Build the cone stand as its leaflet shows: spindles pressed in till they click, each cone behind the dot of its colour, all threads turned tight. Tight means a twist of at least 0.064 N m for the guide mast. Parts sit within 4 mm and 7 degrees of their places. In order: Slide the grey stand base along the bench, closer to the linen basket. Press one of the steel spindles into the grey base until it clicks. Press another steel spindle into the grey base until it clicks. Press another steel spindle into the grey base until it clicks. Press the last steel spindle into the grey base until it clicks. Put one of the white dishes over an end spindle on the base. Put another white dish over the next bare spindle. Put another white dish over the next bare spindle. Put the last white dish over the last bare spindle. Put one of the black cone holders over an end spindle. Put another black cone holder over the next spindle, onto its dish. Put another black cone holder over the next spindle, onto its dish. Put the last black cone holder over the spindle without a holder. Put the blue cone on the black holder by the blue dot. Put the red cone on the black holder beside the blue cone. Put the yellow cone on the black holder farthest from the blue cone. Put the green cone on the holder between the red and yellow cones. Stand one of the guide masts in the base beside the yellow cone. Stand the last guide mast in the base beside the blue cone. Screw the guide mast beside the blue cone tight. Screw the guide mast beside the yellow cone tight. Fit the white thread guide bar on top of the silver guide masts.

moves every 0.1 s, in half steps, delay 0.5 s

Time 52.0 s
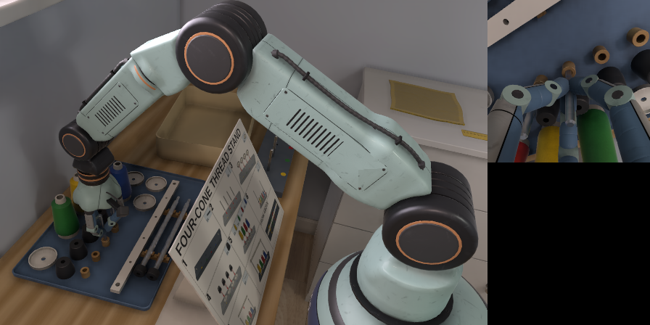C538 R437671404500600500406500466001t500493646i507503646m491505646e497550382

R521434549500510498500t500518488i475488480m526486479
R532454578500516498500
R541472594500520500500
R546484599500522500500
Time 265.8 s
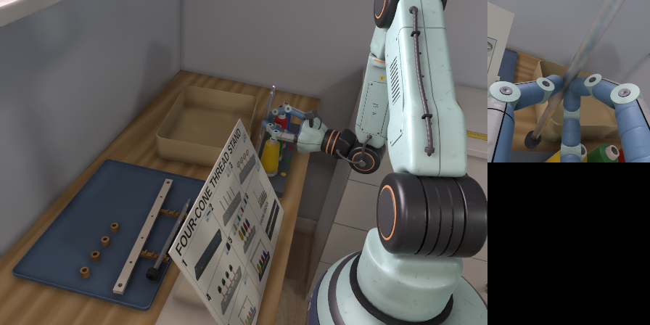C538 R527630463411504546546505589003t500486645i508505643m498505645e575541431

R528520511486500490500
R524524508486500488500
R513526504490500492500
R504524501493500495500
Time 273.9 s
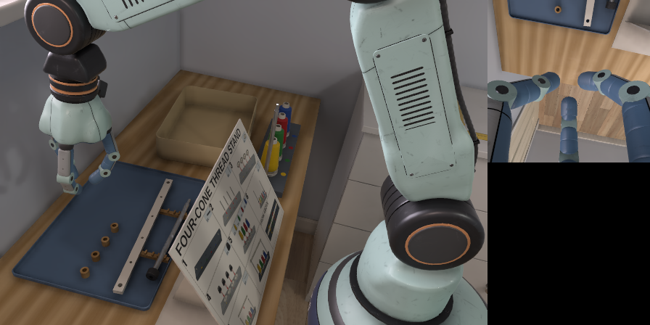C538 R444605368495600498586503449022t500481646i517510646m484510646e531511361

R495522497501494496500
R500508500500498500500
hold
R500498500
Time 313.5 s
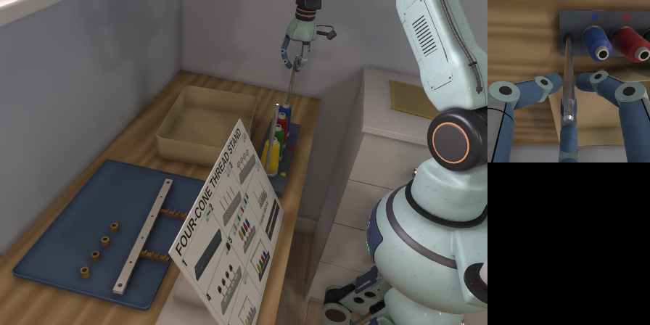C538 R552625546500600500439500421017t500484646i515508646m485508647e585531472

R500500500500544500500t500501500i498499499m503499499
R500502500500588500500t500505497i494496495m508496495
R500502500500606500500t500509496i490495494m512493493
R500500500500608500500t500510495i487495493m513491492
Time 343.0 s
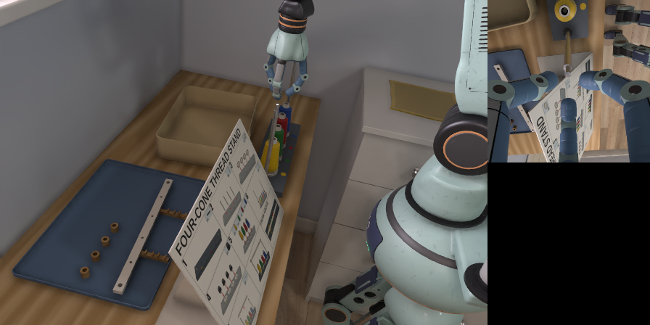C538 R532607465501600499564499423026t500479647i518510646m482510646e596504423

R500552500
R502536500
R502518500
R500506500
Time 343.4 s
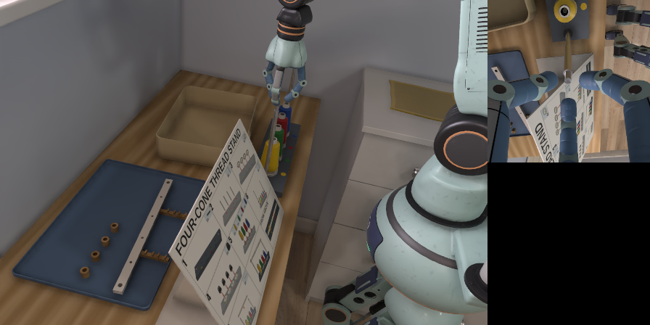C538 R532613464501600499564499423026t500479647i518510646m482510646e593505424

hold
Rt500505500i496498500m504498500
hold
Rt500505500
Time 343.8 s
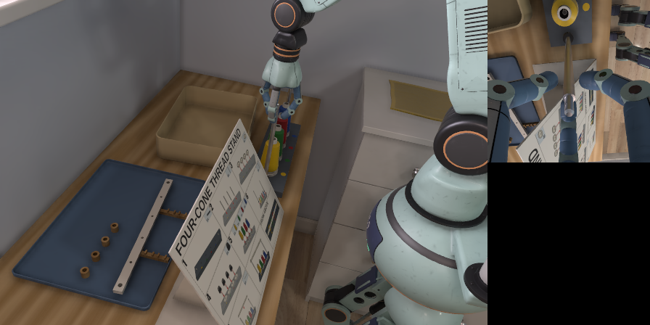C538 R532624464501600499564499423026t500479647i518510646m482510646e588507428

Rt500505500i496498500m504498500
Rt500505500i496498500m504498500
Rt500505500m504498500
Rt500503500i496498500m504498500
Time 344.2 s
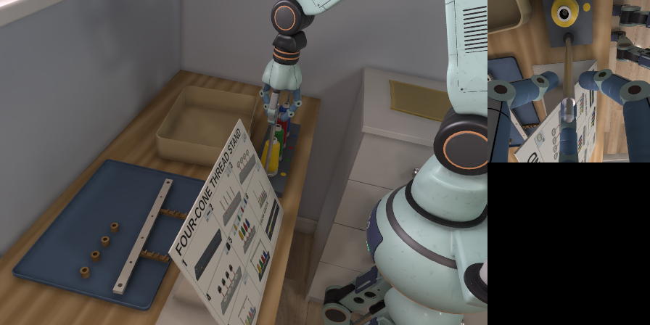C538 R532625464501600499564499423022t500481647i517510646m483510646e588507428

Rt500499500i496498500m504498500
Ri501500500m504498500
Rt500505498i497498498m503498498
Rt500510496i493496495m507496495
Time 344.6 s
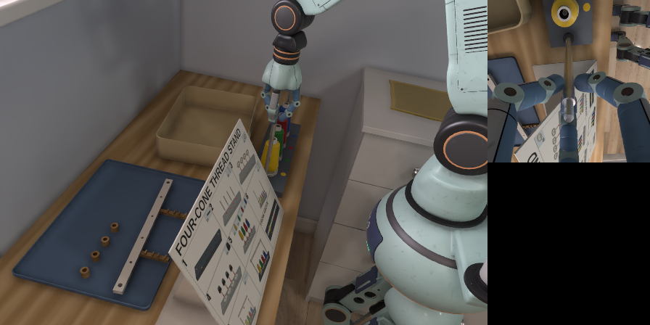C538 R532625464501600499564499423012t500487647i513507646m487507646e588507428

Ri491495495m508495494
hold
Rt500507497
hold
Rm508496496
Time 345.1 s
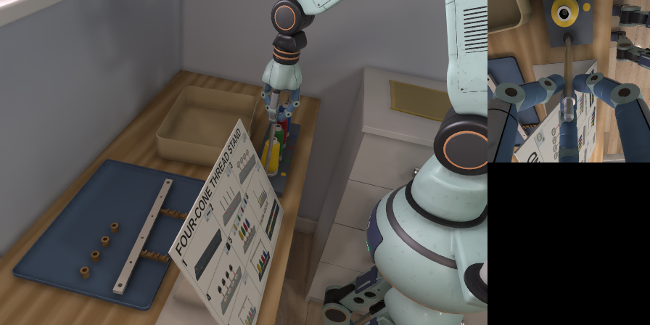C538 R532625464501600499564499423009t500487647i511506646m490506647e588507428

hold
R500498500500508500500
R500500500500546500500t500508496i491495495m509495495
R500500500500586500500
R502500500500604500500t500509495i489495494m509494494
R502500500500606500500t500510495i488494494m510493494
R500500498500608500500i488494493m511493493
R500498498500610500500
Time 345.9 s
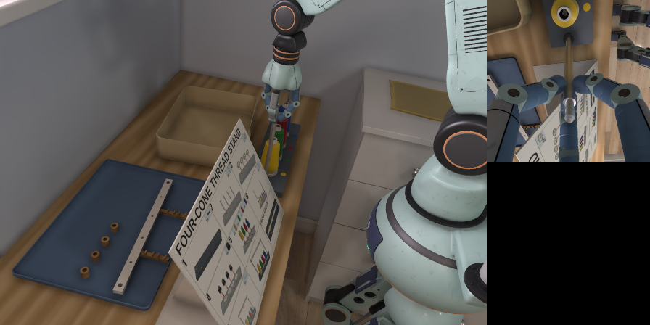C538 R532625464501600499562499422007t500489647i511506646m490506646e588507428

R502498498500608500500
R500500498500606500500
R500500498500608500500
R500498498500608500500i488495494m510493494
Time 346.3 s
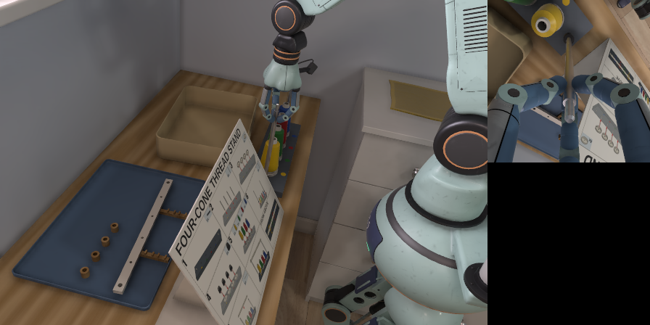C538 R532625465500600500496500400006t500489646i511506646m491506646e588507428

R500498498500610500500
R500500498500608500500
R500500498500608500500
R500500498500608500500
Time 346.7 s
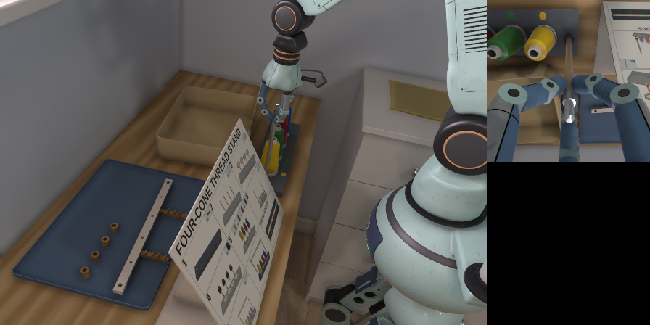C538 R532625465500600500424500435006t500489647i510506646m491506646e588507428

R500500500500608500500
R498500500500610502500
R498500500500610502500
R500500500500606500500i488496494
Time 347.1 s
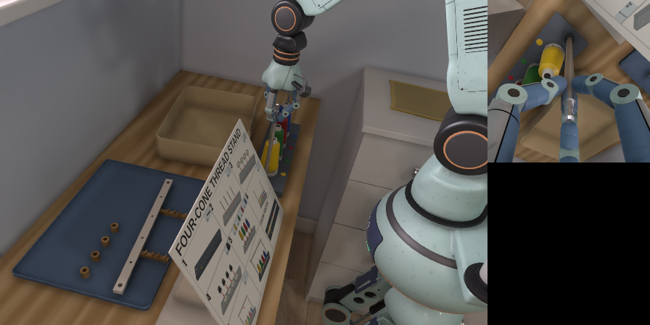C538 R532625464501600500401501511006t500489646i510506646m491506646e588507428

R498500500500608500500
R498500500500608500500
R500500500500608500500
R500500500500608500500
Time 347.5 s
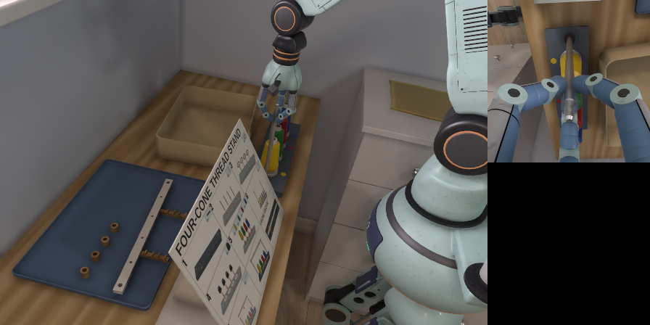C538 R532625464501600500441500581006t500489646i510506646m491506646e588507428

R500500500500608500500
R500500500502608500500
R500500500502608500500
R500500500500608500500
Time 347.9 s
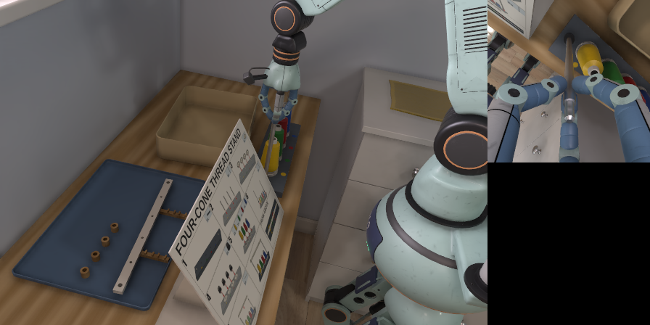C538 R532625464501600500519500598006t500489646i510507646m491506646e587507428

R500500500500608500500
R500500500500600500500
R500500500500560500500
R502500500500522500500
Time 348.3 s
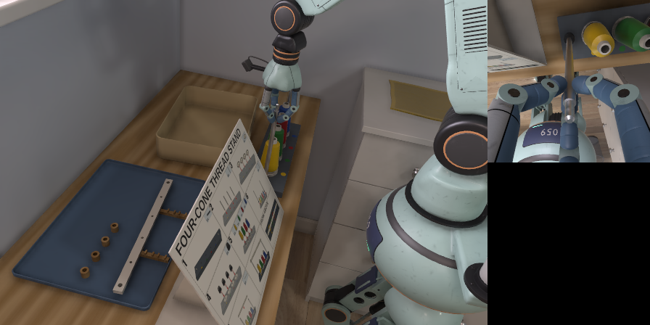C538 R532625464501600500585499553006t500489646i510507646m491506646e587507428

hold
hold
Rt500508496i490497495m508495495
R500500500500494500500t500503499i497499499m503498499
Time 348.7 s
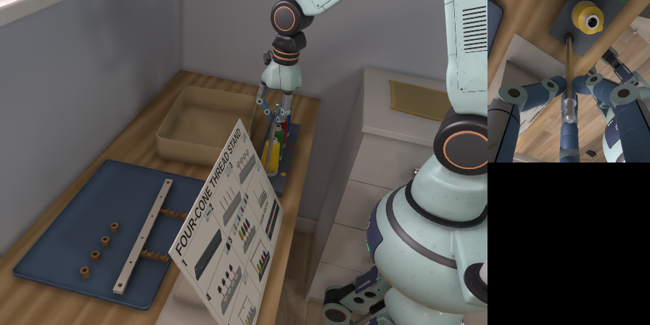C538 R532625464501600499597499477006t500489646i510507646m491506646e587507428

R500500500500456500500t500499500i501501500m499501500
R500500500500414500500t500497500i503502500m497502500
R500500500500396500500t500496500i504502500m497502500
R500500500500392500500i503501500
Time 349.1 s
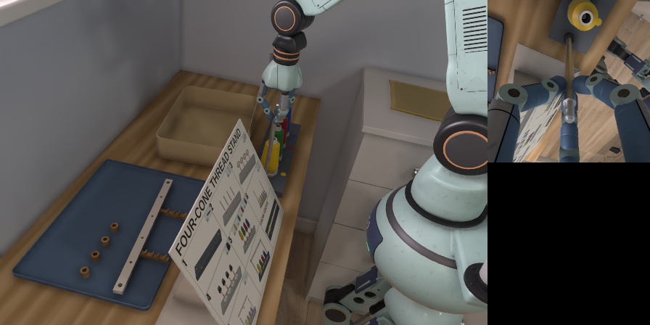C538 R532625464501600499595499467006t500489646i510507646m491506646e588507428

R500500500500392500500t500497500i501500500m498501500
R500500500500392500500i501499500
R500500500500392500500m499500500
R500500500500390500500m499500500
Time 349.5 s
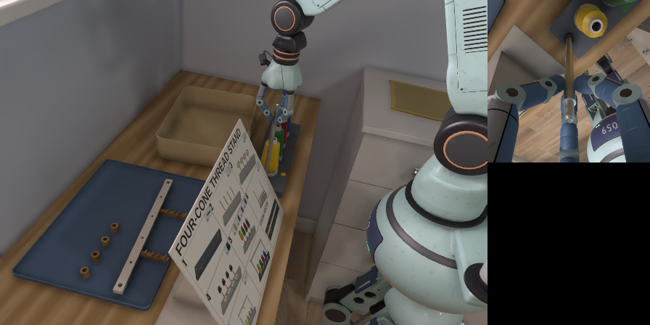C538 R532625464501600499599499510011t500487647i512508646m489507646e587507428

R500500500498392500500
R500500500498392500500
R500500500500392500500
R500500500500392500500
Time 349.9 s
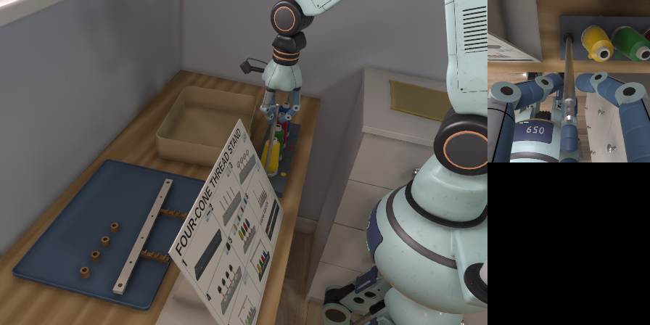C538 R532625464501600500560499580016t500484647i514509646m487509646e587507428

R500500500500392500500
R500500500500392500500
R500500500500392500500
R500500500500392500500
